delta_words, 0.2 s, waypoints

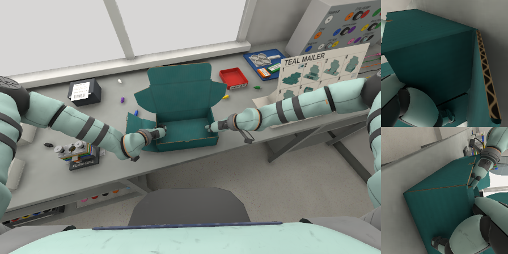R 100 565 348, -12 86 49, -99 -5 -16, 6, tips 14 32 102, 16 50 104, 5 51 103. L -144 564 349, -19 61 77, -98 -5 -20, 0, tips 9 -33 103, 17 -42 105, 4 -42 104. Base. Head -1 55. Camera 596, 0 85 53, 100 0 0

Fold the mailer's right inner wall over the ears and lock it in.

R down 2 away 2 ccw 1 tipleft 2 close 6t504530483i500480490m500492496 L left 1 down 8 near 1 tipaway 0t511463476i498524484m500511494 B500500500
